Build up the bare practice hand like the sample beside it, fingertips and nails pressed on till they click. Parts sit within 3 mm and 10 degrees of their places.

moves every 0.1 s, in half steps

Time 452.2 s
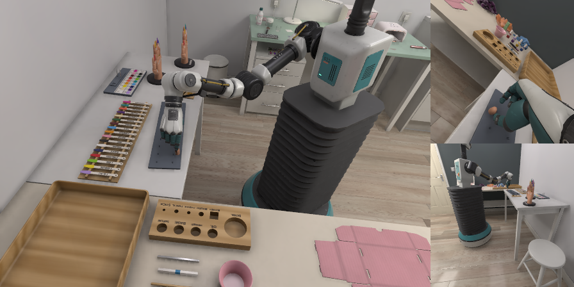C542 R476669436500600500502500400014t515526625i515567625m506544574r490540566l478539560e543634492

hold
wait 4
R503506500
R502516501500498500500
R502528501
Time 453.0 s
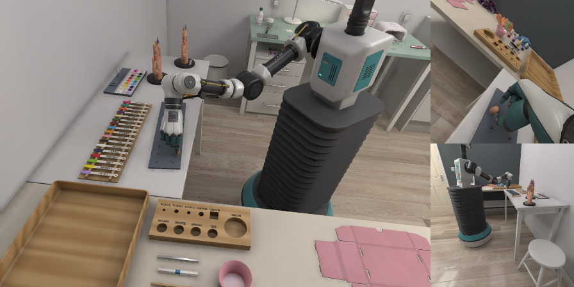C542 R476671436500600500503500400014t515526625i515567625m506544574r490540566l478539560e543634492

R502528501
R503526500
R503518500t500506500i500496500
R503510500
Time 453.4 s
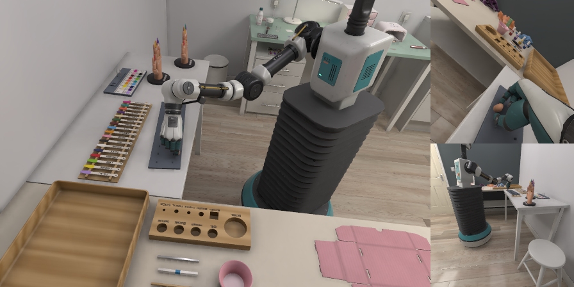C542 R476677436500600500503500400011t515529625i515565625m506544574r490540566l478539560e544635492

R503504500t500506500i500495500
R503500500t500505500i500495500
Rt500505500i500495500
Rt500502499i500498499
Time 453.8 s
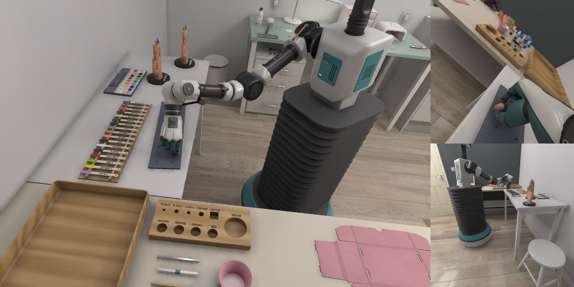C542 R475677436500600500503500400005t515533625i515562626m506544574r490540566l478539560e544635492

Rt500506498i501494498m500500498r500500498l501500499
Rt501510496i502490496m500500497r500500497l501500497
Rt501512496i502489496m500500497
R504488501500502500500m500500497r500500497l501500497
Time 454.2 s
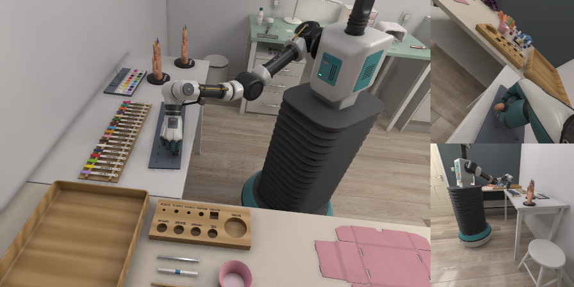C542 R475678436500600500503500400004t515534624i516561625m506544572r490540563l479539557e544635492

R503472502500506500500m500500497r500500497l501501497
R500460510500518500500m500500497r500500497
R495462526500536500500m500500497r500500497l500500498
R491470538500554500500m500500497r500500497l500500498
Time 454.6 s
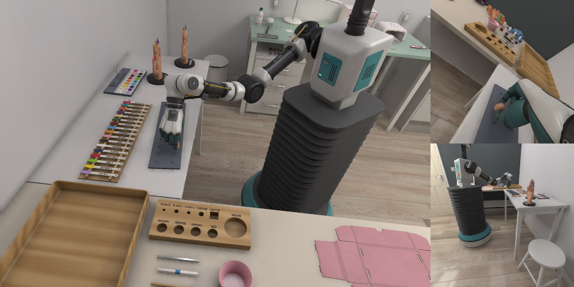C542 R475672438500600500490500400004t515534624i516561625m507544568r490540560l479540554e545639494

R487478546500562500500
R486484545500566500500i501489497m500500497r500501498l500501498
R487490543502568501500
R489492540502568501500
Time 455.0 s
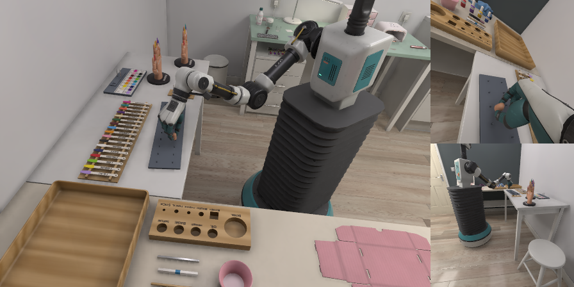C542 R471669449500600500442500419004t515534624i515561625m507544565r491541557l479540552e551648497

R489492540500568500500m500501498r499501499l500501499
R488494541501566498500
R488498541501566498500
R488498541502566501500r500501499l500501500
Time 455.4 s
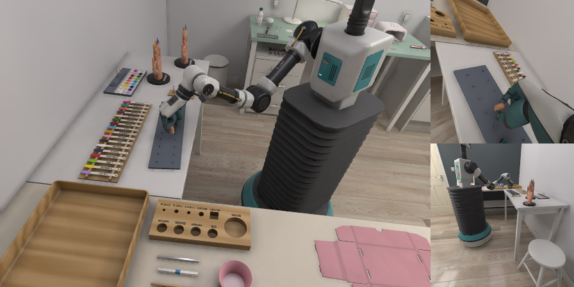C542 R468668457501600499411500454004t515534624i515561625m507545563r490542557l478541551e556652497

R490500543502568501500
R488502544502568501500
R488506544500564500500
R487514543500556500500
